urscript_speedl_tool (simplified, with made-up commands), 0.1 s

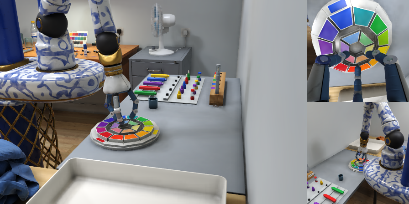R -107 408 951, 16 98 -10, 81 -19 -55, 44, tips 0 -31 147, 26 15 146, -26 15 146. Base. Camera 1253, 0 35 94, 100 1 0

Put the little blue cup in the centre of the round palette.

speedl(in_tool([0.004, 0.012, -0.070, 0.00, 0.00, 0.00]), a=5)
rq_move(175)
set_thumb([0.000, 0.000, 0.000])
set_index([0.009, 0.005, 0.000])
set_middle([0.000, 0.000, 0.000])
set_base([0.000, 0.000, 0.00])
